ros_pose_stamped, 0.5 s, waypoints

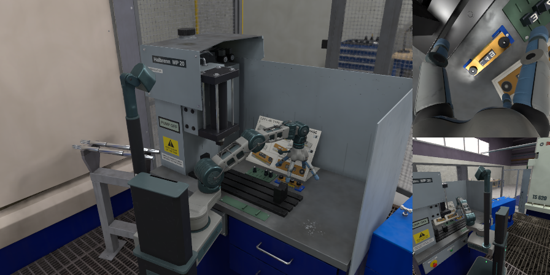R 648 -320 79, 0 0 -100, 97 -24 0, 160, tips 0 -94 158, 118 0 143, 0 93 158, -119 0 143. Base. Camera -967 -645 1034, 80 43 -42, 46 -89 -4
pose: {position: {x: 0.6480, y: -0.3199, z: 0.0787}, orientation: {x: -0.789, y: -0.615, z: 0.001, w: 0.001}}
gripper: {position: 0.1604}
thumb: {thumb_x: 0.0000, thumb_y: -0.0938, thumb_z: 0.1577}
index: {index_x: 0.1180, index_y: 0.0000, index_z: 0.1434}
middle: {middle_x: 0.0000, middle_y: 0.0928, middle_z: 0.1577}
ring: {ring_x: -0.1186, ring_y: 0.0000, ring_z: 0.1427}
base: {forward: 0.0000, left: 0.0000, turn_left: 0.000}

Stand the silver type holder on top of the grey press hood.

pose: {position: {x: 0.6388, y: -0.3214, z: 0.0695}, orientation: {x: -0.793, y: -0.609, z: 0.000, w: 0.001}}
gripper: {position: 0.1330}
thumb: {thumb_x: 0.0000, thumb_y: -0.0738, thumb_z: 0.1573}
index: {index_x: 0.1236, index_y: 0.0000, index_z: 0.1383}
middle: {middle_x: 0.0000, middle_y: 0.0747, middle_z: 0.1572}
ring: {ring_x: -0.1242, ring_y: 0.0000, ring_z: 0.1385}
